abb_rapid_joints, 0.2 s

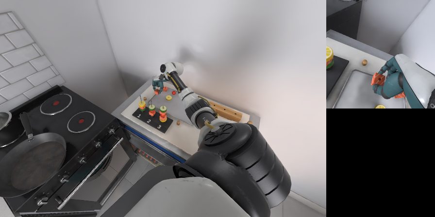R joints 32 37 66 55 -71 -19, 553 -465 100, -2 21 -98, 99 12 0, 16, tips 15 24 124, 15 65 126, 7 44 66, -10 41 59, -21 41 54. Torso joints 451. Base. Head -43 50. Camera 48 -58 688, 47 -43 -77, -68 -73 0
MoveAbsJ [31.9,37.1,66.3,54.7,-70.9,-19.0], vmax, fine, tool0;
g_MoveTo 15.7;
Set_thumb [15.2,24.0,124.3];
Set_index [15.4,65.4,125.7];
Set_middle [6.8,44.0,66.1];
Set_ring [-9.6,41.2,59.2];
Set_little [-21.4,41.0,53.9];
Set_torso [451.0];
Set_base [0.0,0.0,0.0];
Set_head [-42.7,50.4];

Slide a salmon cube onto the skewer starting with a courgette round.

MoveAbsJ [28.5,37.6,80.3,54.4,-76.9,-10.9], vmax, fine, tool0;
g_MoveTo 1.1;
Set_thumb [15.3,29.9,123.4];
Set_index [16.0,60.4,124.0];
Set_middle [6.7,44.0,66.0];
Set_ring [-9.7,40.8,59.5];
Set_little [-21.1,40.6,54.2];
